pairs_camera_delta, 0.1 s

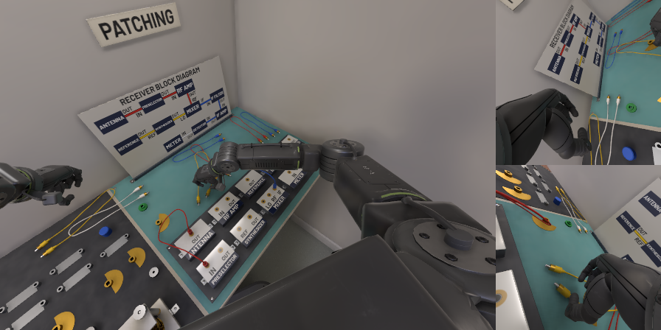R -149 82 663, 1 63 78, -98 -17 14, 13, tips 14 22 91, 14 57 92, 5 37 63, -8 34 55, -18 33 50. L -435 70 454, -17 63 75, 11 77 -62, 12, tips 14 -22 90, 14 -57 91, 5 -37 63, -8 -33 56, -18 -32 50. Base. Head -22 51. Camera 1452, 0 -63 -78

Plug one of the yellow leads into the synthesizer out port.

R: position x=+0 y=+4 z=+6 rotation rx=+0.3 ry=+0.0 rz=+0.1 grip=+1 thumb thumb_x=+0 thumb_y=-1 thumb_z=+0 index index_x=+0 index_y=+1 index_z=+0 middle middle_x=+0 middle_y=+0 middle_z=+0 little little_x=+0 little_y=+0 little_z=+0 | L: position x=+0 y=+0 z=+0 grip=+1 thumb thumb_x=+0 thumb_y=+1 thumb_z=+0 index index_x=+0 index_y=+0 index_z=+0 middle middle_x=+0 middle_y=+0 middle_z=+1 ring ring_x=+0 ring_y=+0 ring_z=-1 little little_x=+0 little_y=+0 little_z=+0 | base forward=+0 left=+0 turn_left=+0.0
